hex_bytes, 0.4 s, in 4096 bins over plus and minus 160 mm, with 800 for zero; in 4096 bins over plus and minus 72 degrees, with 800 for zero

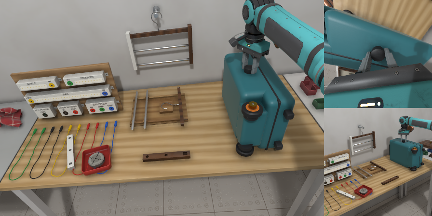R 285 515 777, 0 100 0, -51 0 86, 37. Camera 1570, -8 66 75, 99 12 0

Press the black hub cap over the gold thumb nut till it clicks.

7FA8027477F67FD7FFC0F
